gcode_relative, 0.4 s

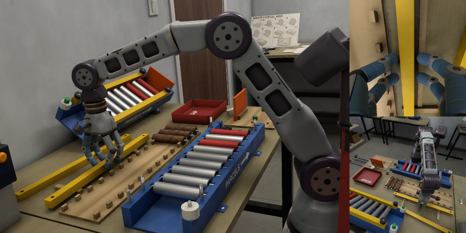R 853 188 32, -1 1 -100, 100 1 -1, 29, tips 19 -22 147, 18 22 147, -18 23 146, -18 -23 146. Camera 205 887 434, 48 -83 -30, -88 -47 -10

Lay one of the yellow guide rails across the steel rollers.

G91 G1 X0.3 Y-0.2 Z-2.4 A0.0 B0.0 C0.0 S4.3
M100 (thumb) -0.5 6.2 -1.8
M100 (index) 0.0 -11.0 -2.9
M100 (middle) 0.0 -9.3 -2.7
M100 (ring) 0.0 9.3 -2.8
